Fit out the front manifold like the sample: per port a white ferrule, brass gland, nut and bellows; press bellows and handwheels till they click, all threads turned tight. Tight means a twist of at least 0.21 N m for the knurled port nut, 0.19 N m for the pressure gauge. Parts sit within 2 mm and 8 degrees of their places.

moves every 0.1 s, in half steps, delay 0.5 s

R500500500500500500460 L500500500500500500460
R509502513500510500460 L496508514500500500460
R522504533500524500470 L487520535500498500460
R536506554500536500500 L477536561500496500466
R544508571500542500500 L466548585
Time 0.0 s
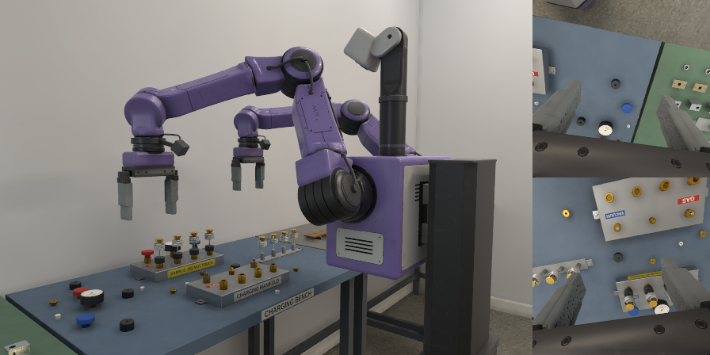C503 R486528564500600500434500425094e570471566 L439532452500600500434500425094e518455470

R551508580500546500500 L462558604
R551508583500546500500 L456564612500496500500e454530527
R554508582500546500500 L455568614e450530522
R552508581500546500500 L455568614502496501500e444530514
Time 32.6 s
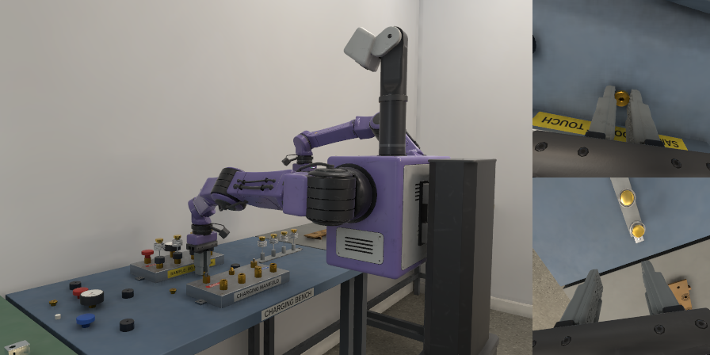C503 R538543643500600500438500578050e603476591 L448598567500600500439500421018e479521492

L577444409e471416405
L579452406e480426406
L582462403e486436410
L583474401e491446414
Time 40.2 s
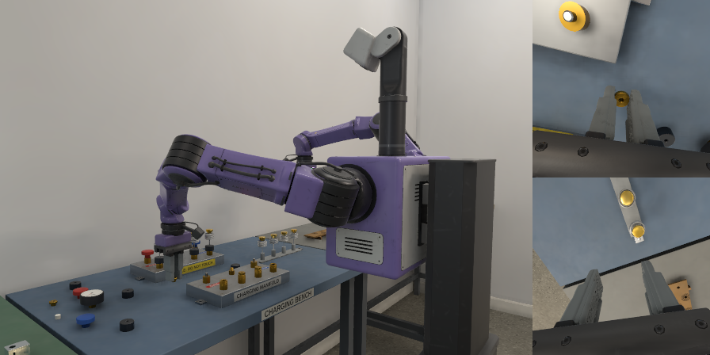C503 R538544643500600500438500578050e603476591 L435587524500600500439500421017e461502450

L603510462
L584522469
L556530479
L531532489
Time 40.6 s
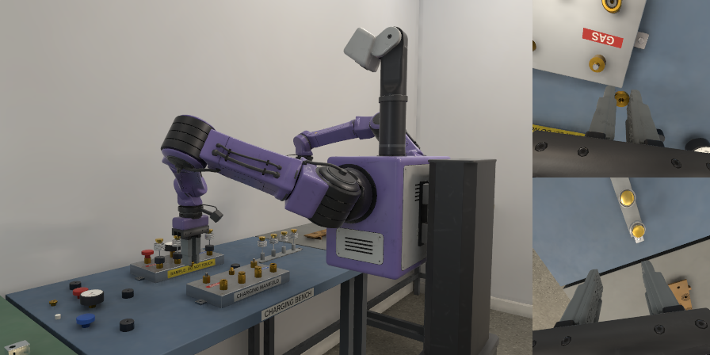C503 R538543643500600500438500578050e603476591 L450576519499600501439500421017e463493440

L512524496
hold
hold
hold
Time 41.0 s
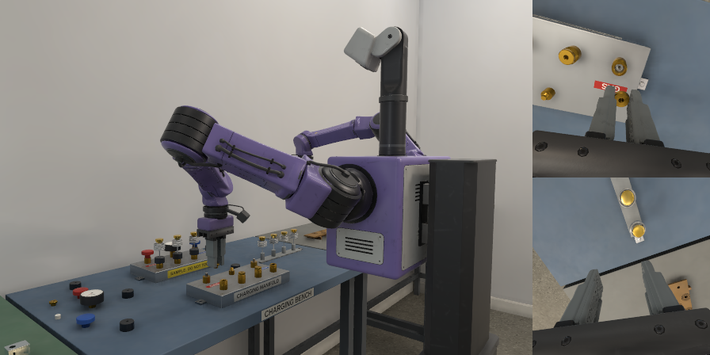C503 R538543643500600500438500578050e603476591 L467576512499600500439500421017e464491434

hold
L500508500
L500518500
L501524498
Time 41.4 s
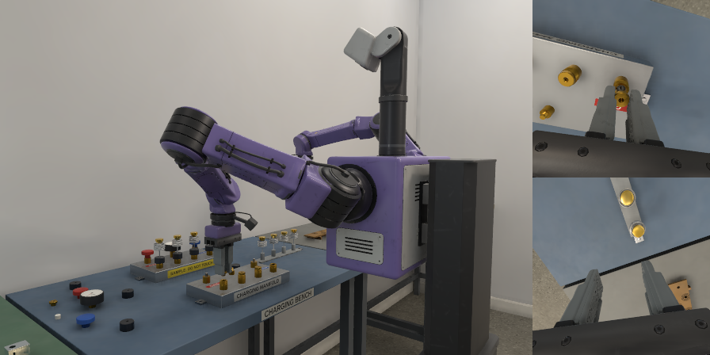C503 R538543643500600500438500578050e603476591 L471581511500600500439500421017e464491434

L501522498
L500516500
L502508501
hold
hold
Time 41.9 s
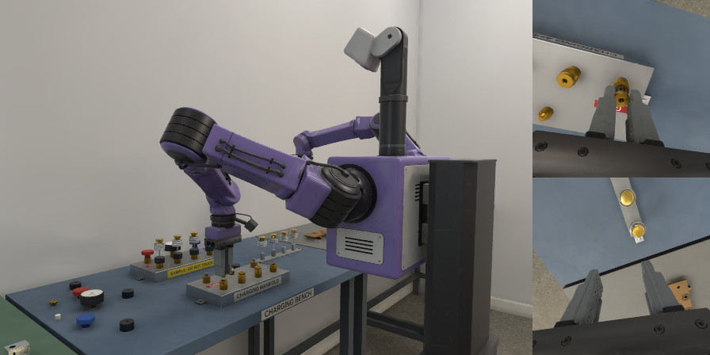C503 R538543643500600500438500578050e603476591 L471582511500600500439500421017e464492435

hold
L500500500500500500532
hold
hold
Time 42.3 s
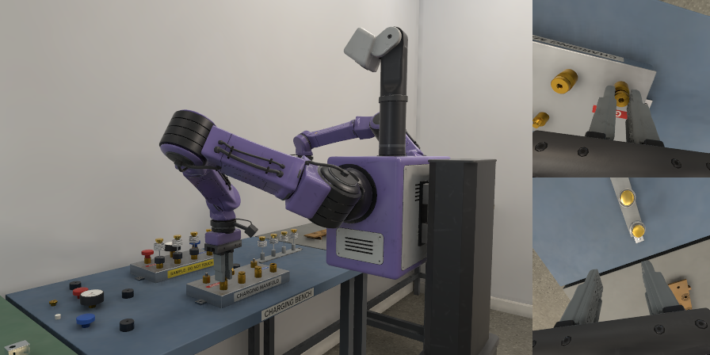C503 R538543643500600500438500578050e603476591 L471585511500600500439500421017e463493436

hold
hold
hold
L498486499e499504490
L496464500
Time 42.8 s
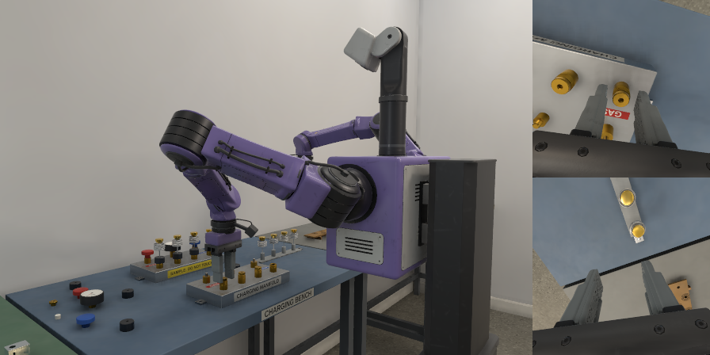C503 R538543643500600500438500578050e603476591 L471585511500600500439500421049e463493436

L477450502
L446448506
L414462509
L390480512
L376500511e489524514
L373512513e485532524
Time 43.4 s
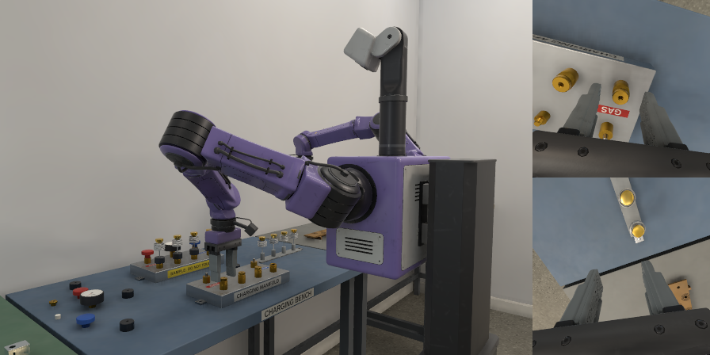C503 R538544643500600500438500578050e603476591 L471583511500600500439500421049e463493435

L371520512e484536532
L374526512e486536541
L374530512e486542548
L373532513
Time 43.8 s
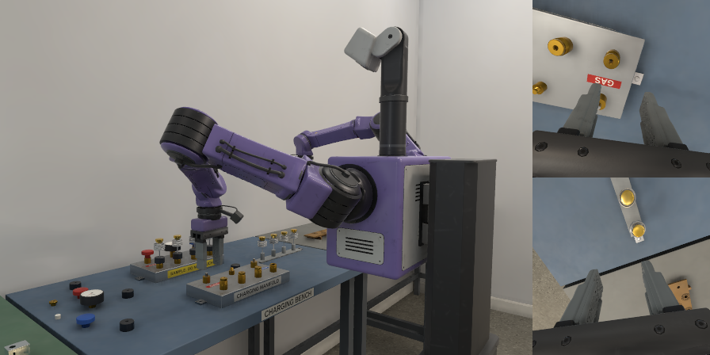C503 R539543643500600500438500578050e603476591 L459576512500600500439500421049e464492434

L375532513
L378532512
L391532511
L405534510
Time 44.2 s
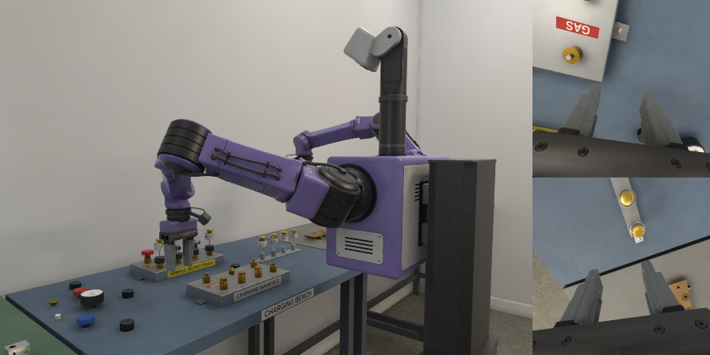C503 R538543643500600500438500578050e603476591 L438579515501600500439500421049e462497439

L431536508
L456536505
L479528503
L492518502
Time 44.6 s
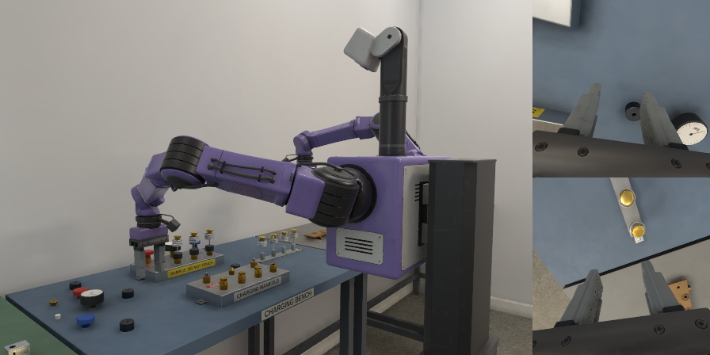C503 R538543643500600500438500578050e603476591 L417584517501600500439500421049e460505449

hold
hold
hold
L500518500
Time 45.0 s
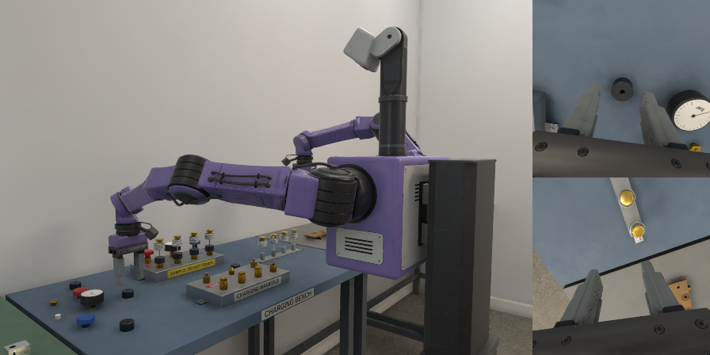C503 R538544643500600500438500578050e603476591 L404589519501600500439500421049e461514461

L500534500
L500542500
L500536500
L500524500
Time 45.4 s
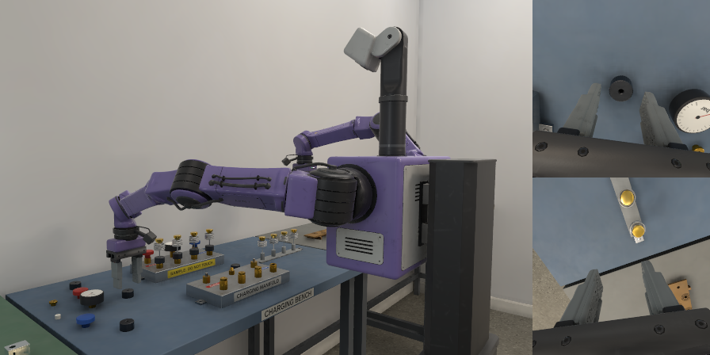C503 R538543643500600500438500578050e603476591 L403592519500600500439500421049e461516462

hold
hold
hold
hold
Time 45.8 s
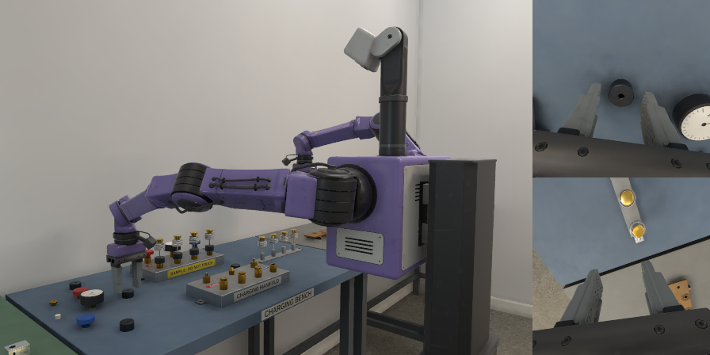C503 R538543643500600500438500578050e603476591 L403596519500600500439500421049e462518463

L501500498500500500460
L501500498500500500460
L500498500500500500460
L500498500500500500490
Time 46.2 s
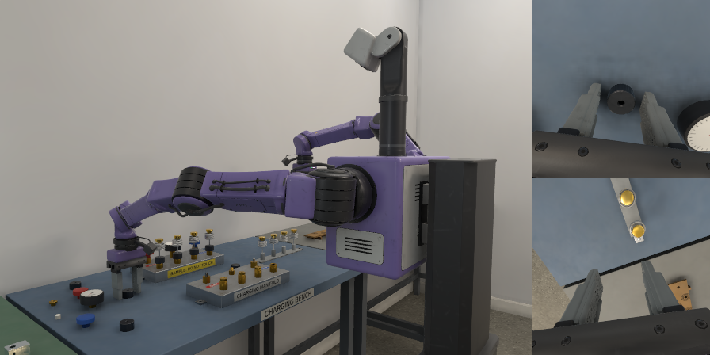C503 R538543643500600500438500578050e603476591 L403599519500600500439500421049e462520464

L502500501500500500490
L502500501500500500490
hold
hold
hold
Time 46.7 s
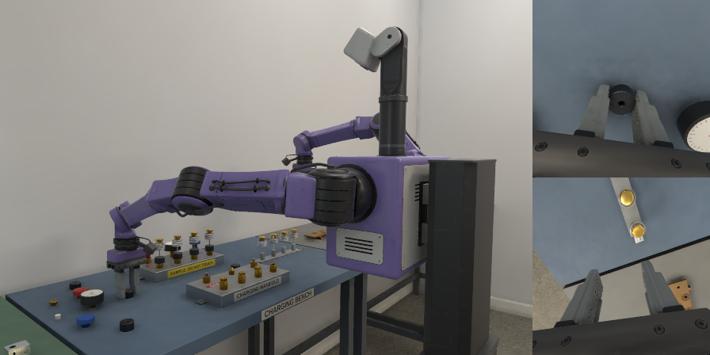C503 R538543643500600500438500578050e603476591 L403599519500600500439500421031e462520464

hold
L503476499500498500500
L512452500500496500500e493472474
L539432502500494500500e489446450
L571428505500494500500e491428440
L600434507500494500500e497420434
L619446507501492498500e502426437
